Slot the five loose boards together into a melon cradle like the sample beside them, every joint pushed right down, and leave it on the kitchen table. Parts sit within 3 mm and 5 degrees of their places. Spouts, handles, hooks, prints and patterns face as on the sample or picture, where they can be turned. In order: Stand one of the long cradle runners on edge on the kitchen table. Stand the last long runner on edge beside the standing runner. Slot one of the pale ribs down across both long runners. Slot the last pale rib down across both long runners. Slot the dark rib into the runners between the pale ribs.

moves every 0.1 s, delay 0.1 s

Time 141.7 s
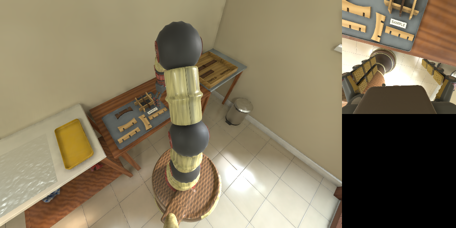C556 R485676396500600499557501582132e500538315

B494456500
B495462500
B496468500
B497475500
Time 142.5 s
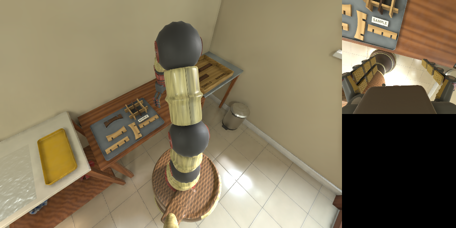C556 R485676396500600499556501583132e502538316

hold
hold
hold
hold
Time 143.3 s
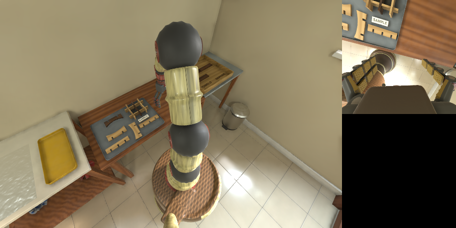C556 R485676396500600499557501582132e503538318

R477508483501514500460
R467511477501519500500
R458515470500524501500
R452517467500527501460
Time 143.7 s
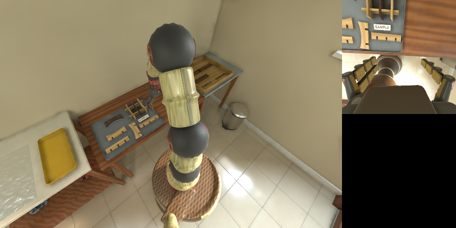C556 R470681387501600500579499562122e497539315

R451518465500528501460
R451519465500528502460
R450518465500528502460
R450518465500528502460
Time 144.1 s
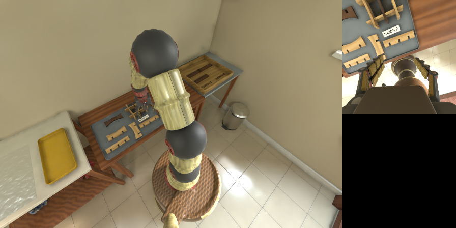C556 R452689374501600500596499528090e489541314

R450518466500528502464
R450519466499529502500
R449519466499529502500
R450518465499529501500
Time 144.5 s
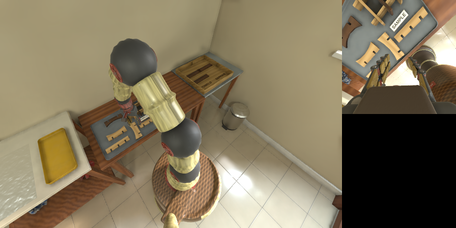C556 R427699358501600501598499480050e473546312

R450518466500529501500
R450518466500529502500
R452519467499529502500
R456522470499527502500
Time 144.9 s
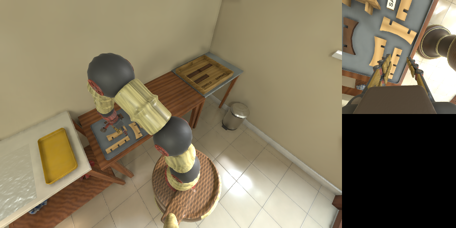C556 R406708343501600501580499440050e458553309

R465528477500522502500
R475532483500516502500
R486534491499509502500
R495532497499504502500
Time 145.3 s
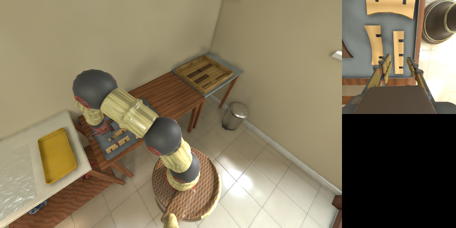C556 R394722335501600501562500422050e446564309

R499524500
R501515501500500501500
R501506501
hold
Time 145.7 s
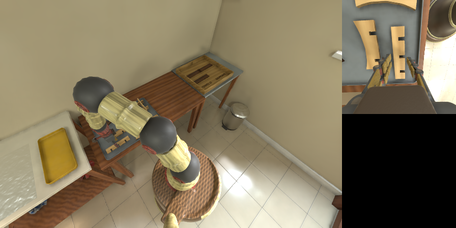C556 R394730335500600500561500421050e442569310

hold
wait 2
R502498501
R502497501
hold
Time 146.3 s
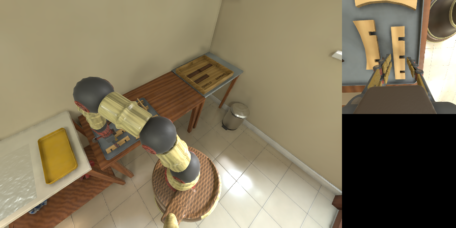C556 R394730335500600500562500421050e442569311

hold
hold
R502502501
R504506501
R504508501
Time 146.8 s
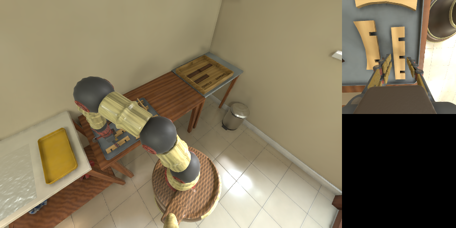C556 R394730336500600500562500421050e442570311

R502509501
R502508500
R502505500
hold
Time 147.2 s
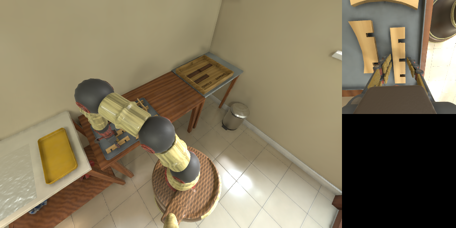C556 R395735336500600500562500421050e440573312

R501499500
R501498500500500500480
hold
hold
hold
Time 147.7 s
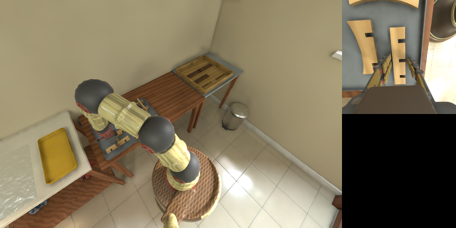C556 R395735336500600500562500421050e440573312

hold
hold
hold
hold
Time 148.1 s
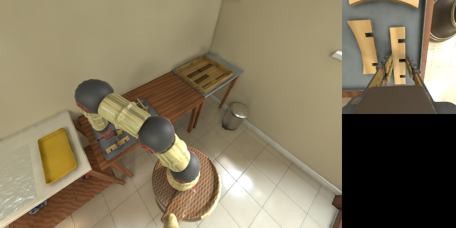C556 R395735336500600500562500421040e440573312

hold
hold
R501492500
R502483500
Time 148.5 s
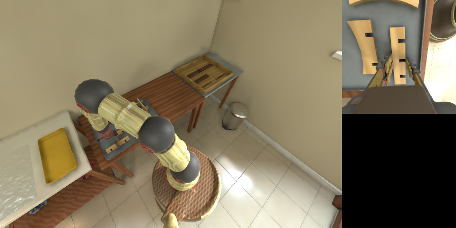C556 R395734336500600500562500421039e441572312

R502469501
R505459501
R512457506
R522462512
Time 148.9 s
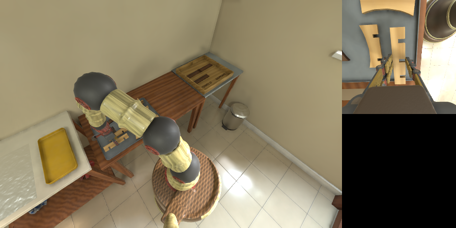C556 R397719337500600501562501421039e449561309

R535475520500499500500
R544487526
R552496529500499499500
R555498531
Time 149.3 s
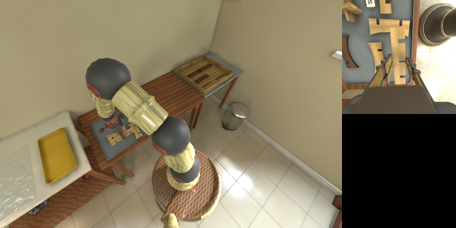C556 R411712345499600500562501422039e458555311

R556500532
R556500532
R557501531
R557500531501501499500
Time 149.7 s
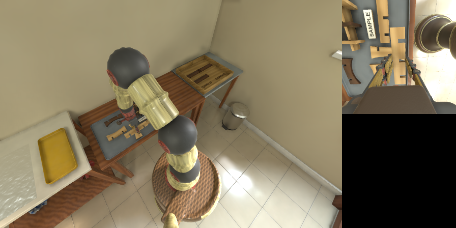C556 R435712359499600500563500422039e470552318

R556500532
R556500531500501499500
R556500531
R556500532501501498500
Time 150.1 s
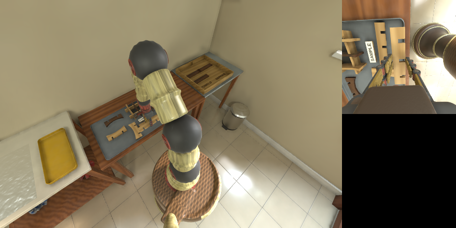C556 R459713372499600499562500421039e483552326

R556500532501502498500
R556500531
R556500531
R556499531
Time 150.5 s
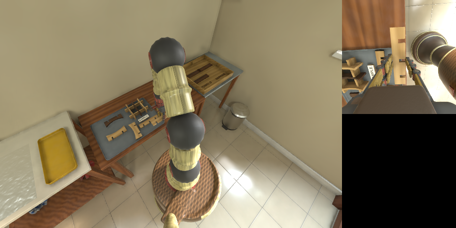C556 R483713386499600499560500420039e495553333

R556499531
R555500531501499499500
R551504528
R546508525501499499500
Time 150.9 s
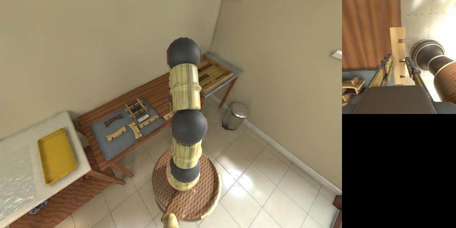C556 R509715400499600499561500421039e511558342

R535518520
R524527514
R512533506
R504532502
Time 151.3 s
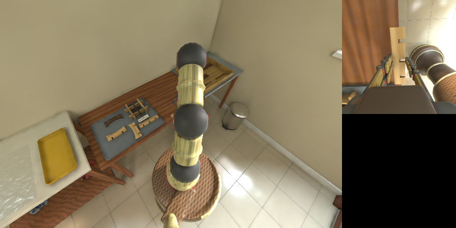C556 R520724406499600499561500421039e516564348

R500525500501499499500
R500515499
R500505499
hold
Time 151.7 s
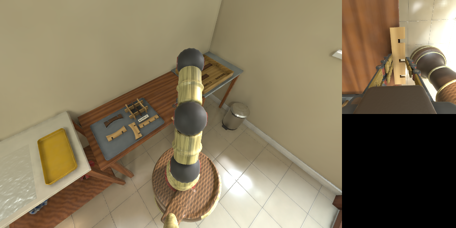C556 R520734406500600500562500422039e517572354

R500499499
hold
hold
hold
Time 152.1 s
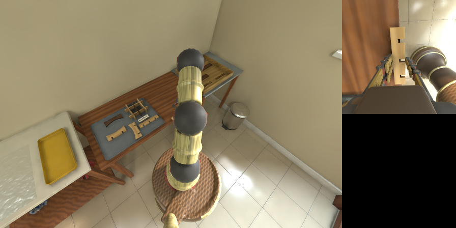C556 R520734407500600500562500421039e517573355

R500498498
R500498497
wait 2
R500498499
hold
R500499499
R500501499
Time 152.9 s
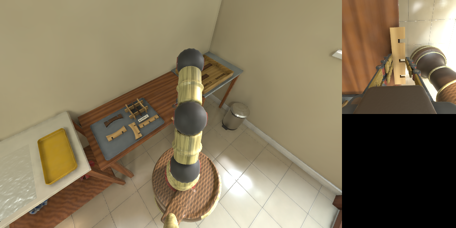C556 R520734406500600500562500421039e517573354

R500502499
R500503499501501500500
R500502499501501500511
hold
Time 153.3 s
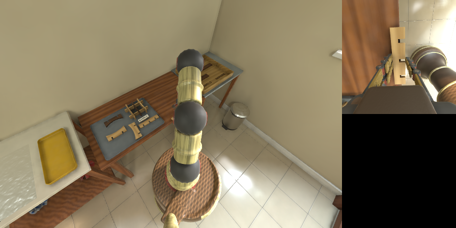C556 R520736406500600500561500421039e517574355

hold
hold
hold
hold
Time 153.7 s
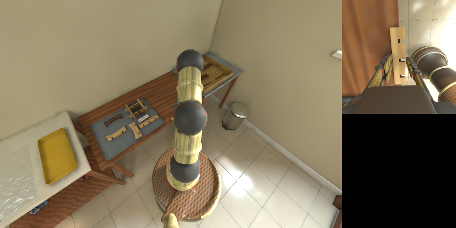C556 R520736406500600501561500421050e517574355

hold
hold
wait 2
R500496498502500502500
R501493497505499504500
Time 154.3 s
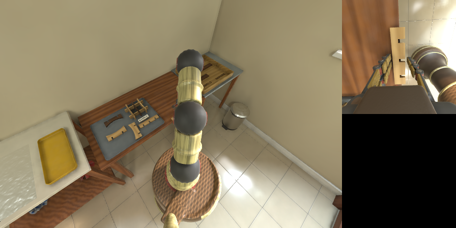C556 R520736406500600501561501421051e517574355

R502492496508499506500e511492493
R503493496510500508500
R504495496510500509500
R504497495510500509500
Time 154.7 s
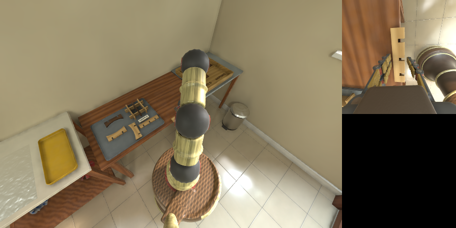C556 R520735405490599513561517422051e521571351

R503497495511500508500
R503497495511500508500
R503498495511500509500
R503498495511500509500
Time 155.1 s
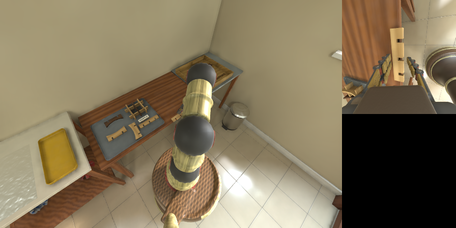C556 R522734404478593528557536426051e526576337

R503500495512499509500
R503501495513499510500
R503503494515500512500e514524485
R503503494516500513500e520521498
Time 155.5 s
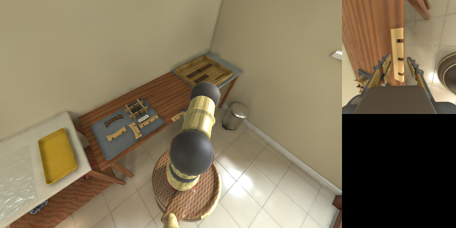C556 R523734403464582545551557435051e529585323

R503504495517500513500
R503504496517500513500
R502503496518500513500
R500503497518500514500
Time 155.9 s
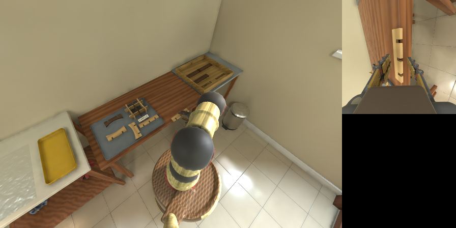C556 R524735401450560563537580453051e537596321

R499503500518500514500
R497503502516500513493
R496502502513500510500
R497500501509500507460
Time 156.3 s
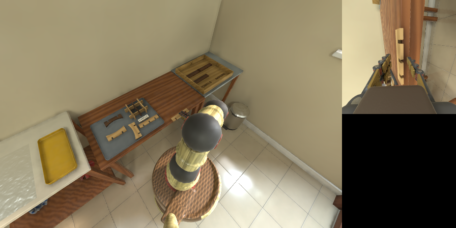C556 R523737402441529575518596477051e547616326

R498499500505500504460
R499499499502500502460
R499499499500500500460
R500498499500500500465
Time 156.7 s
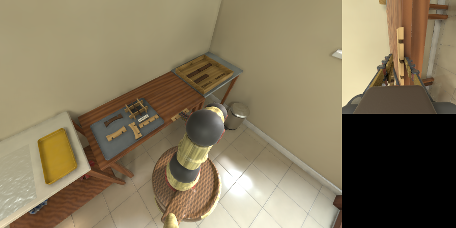C556 R523737402440524576515597481027e548620326

hold
hold
hold
hold
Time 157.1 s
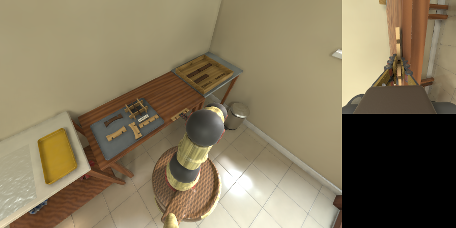C556 R523737402440524576515597481010e548620327

hold
hold
hold
R499492500499498496500
R498484501498494491500
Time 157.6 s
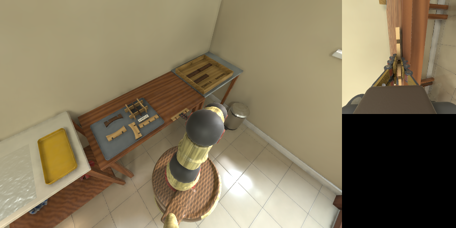C556 R522736402440525576517597481009e548618326

R496475503496489485500
R494470505494485481500
R490472510492482477500
R486478514492480476500
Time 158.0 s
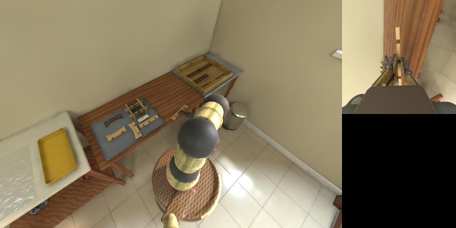C556 R520727405436544563541589480009e544603325

R484483518492480475500
R482486520492481475500
R474488521493482476500
R465491523493482477500
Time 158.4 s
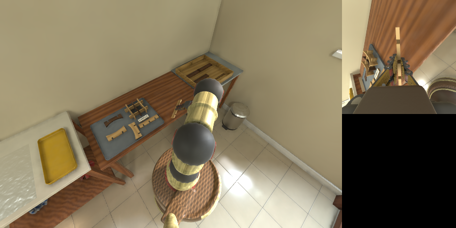C556 R513721413444574537576564488009e533586328

R457494526494483477500
R452496528494483477500
R450498527494483478500
R450498527494484479500
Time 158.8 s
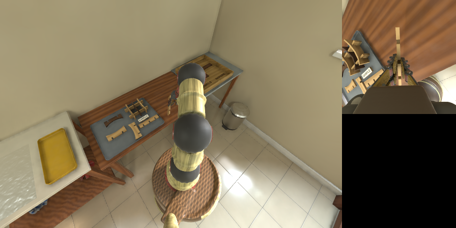C556 R494720425466593516594534506009e517578340

R452499526494485479500
R456500524495485480500
R467506518497489485500
R480512511498493490500
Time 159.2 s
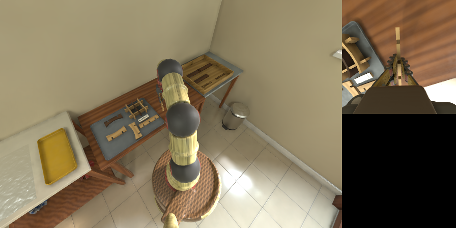C556 R473722437496600501596503527009e494585355

R492513504499496496500
R498510500
R500506498
R501503498
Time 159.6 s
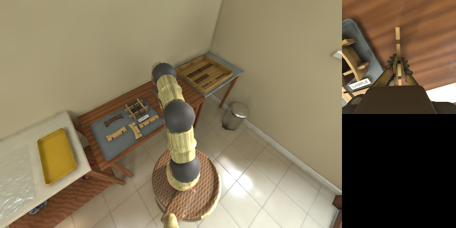C556 R471727438500600500595500531009e491590358

R500501499
R500500499
hold
hold
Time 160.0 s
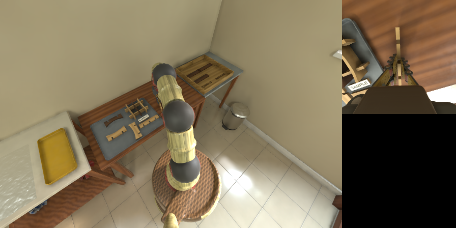C556 R470728438500600500595500531009e491591359

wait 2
R501500499
R501502499
R501502499
R500501499500500500516
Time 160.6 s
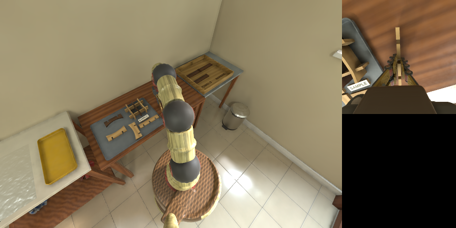C556 R471729438500600500595500531009e491592359

R500500499
hold
hold
hold
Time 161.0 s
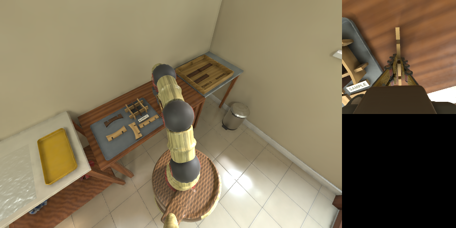C556 R471730438500600500595500531011e491592359

hold
hold
hold
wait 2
R500491498
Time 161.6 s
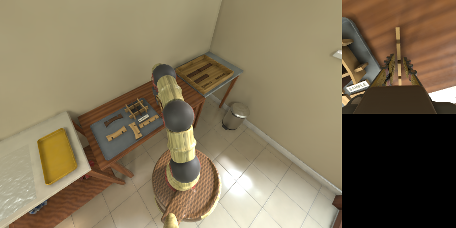C556 R471730438500600500595500531026e491592359

R500482498
R500471497500501500500
R498465493500504500522
R495466485500510500500
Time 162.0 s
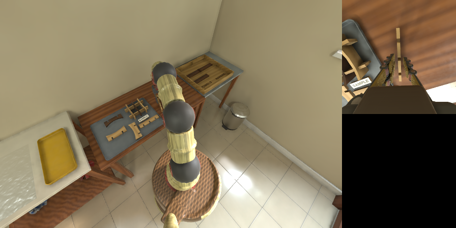C556 R471721437500600500596500529026e491585355

R491472475500517500500
R488483466500524500500
R485492460500529500500
R483497456499532500500
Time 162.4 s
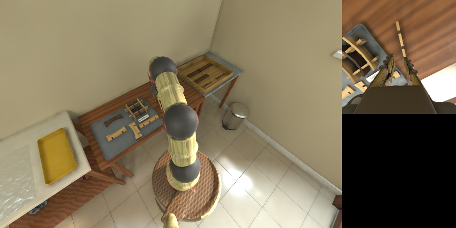C556 R466712426500600501600500500036e490574346

R482498455499533501500
R482499454500533501500
R483499454500533500500
R483501455499531501500
